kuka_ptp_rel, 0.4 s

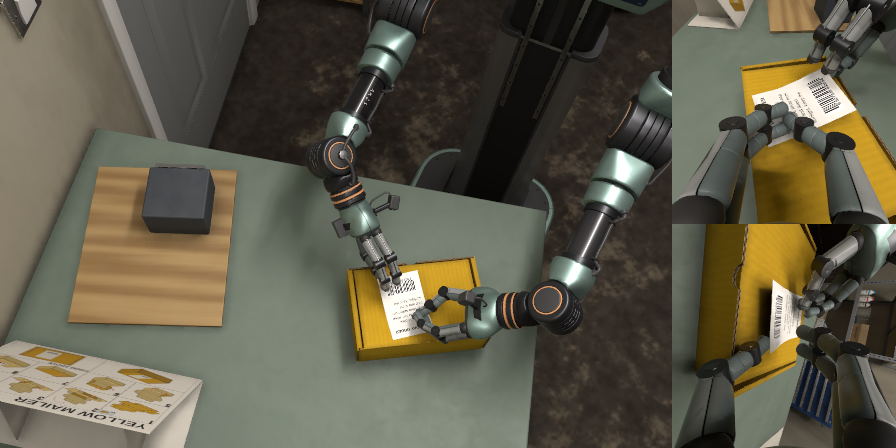R joints 2 2 81 -122 57 103, 529 -93 110, 47 69 -55, 32 45 84, 28, tips 0 -24 146, 12 21 147, -12 21 147. L joints 21 -6 55 52 -65 -1, 560 -2 98, 23 -78 -58, -96 -28 0, 0, tips 0 7 144, 12 -3 146, -12 -1 143. Torso joints 881. Base. Camera 994 21 1278, -40 -18 -90, -44 90 1

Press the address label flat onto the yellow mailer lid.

R: PTP_REL {A1 0.08, A2 -0.49, A3 1.14, A4 -1.15, A5 0.60, A6 1.25}
R: GRIP(26.8)
R: SET_thumb({thumb_x 0.0, thumb_y 1.3, thumb_z 0.0})
